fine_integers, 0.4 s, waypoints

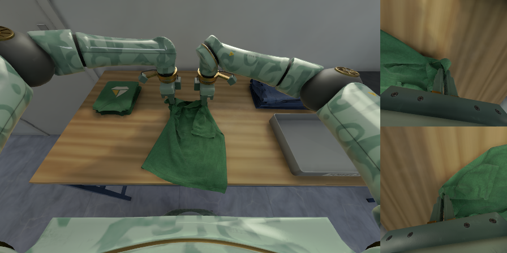R 566 -59 79, 10 1 -99, -99 0 -10, 4. L 574 78 79, 10 -1 -99, 99 -3 10, 5. Base. Head 0 55. Camera 159 0 472, 57 0 -82, 0 -100 0
56584,-5892,7948,-21594,21682,-1011,446,57362,7762,7911,21982,21328,1033,481,0,0,0,-5,9608

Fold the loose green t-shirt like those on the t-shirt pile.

60562,-5892,5922,-21293,21535,-1471,0,61393,7785,5734,21838,21041,1387,0,22,3,0,-5,9605
